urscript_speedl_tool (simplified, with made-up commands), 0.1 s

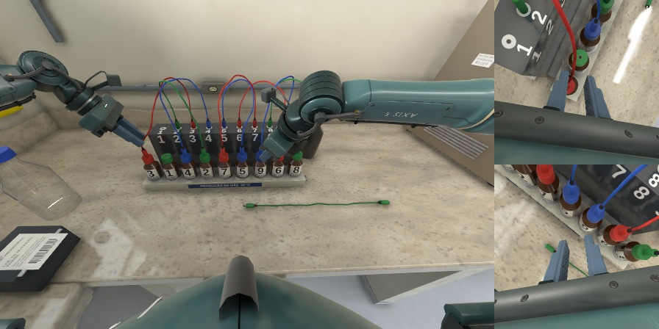R 56 271 354, -28 85 44, 61 -20 77, 23. L -313 260 409, 46 87 19, 27 7 -96, 23. Base. Camera 459, 0 66 75, 100 0 0

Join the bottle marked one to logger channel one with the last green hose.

right: speedl(in_tool([-0.248, 0.122, -0.042, 0.15, -0.70, -0.56]), a=5)
right: rq_move(201)
left: speedl(in_tool([0.195, 0.127, 0.122, -0.09, -0.77, 0.19]), a=5)
left: rq_move(201)
set_base([0.000, 0.000, 0.00])
